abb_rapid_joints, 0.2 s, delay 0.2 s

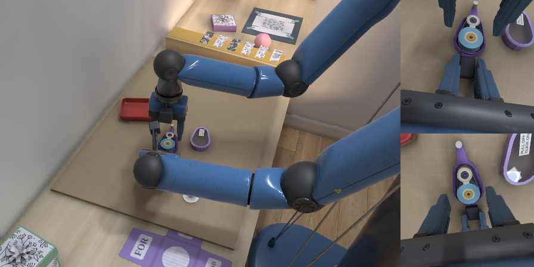R joints -13 24 82 0 -106 -75, 565 -107 882, 0 -1 -100, -100 4 0, 56. L joints -10 25 60 50 -80 91, 566 -45 850, -3 -76 -64, -100 4 0, 25. Torso joints 708. Base. Camera 478 656 1629, 0 -72 -69, -99 -7 7
T_ROB_R: MoveAbsJ [-12.8,24.0,81.6,-0.4,-105.8,-75.0], vmax, fine, tool0;
T_ROB_R: g_MoveTo 56.2;
T_ROB_L: MoveAbsJ [-10.4,25.2,59.5,50.2,-80.5,91.4], vmax, fine, tool0;
T_ROB_L: g_MoveTo 24.8;
Set_torso [708.4];
Set_base [0.0,0.0,0.0];

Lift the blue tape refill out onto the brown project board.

T_ROB_R: MoveAbsJ [-13.5,23.7,79.5,-0.4,-103.2,-74.3], vmax, fine, tool0;
T_ROB_L: MoveAbsJ [-10.4,25.3,59.4,50.1,-80.4,91.5], vmax, fine, tool0;
T_ROB_L: g_MoveTo 14.6;
Set_base [0.1,-0.2,0.0];
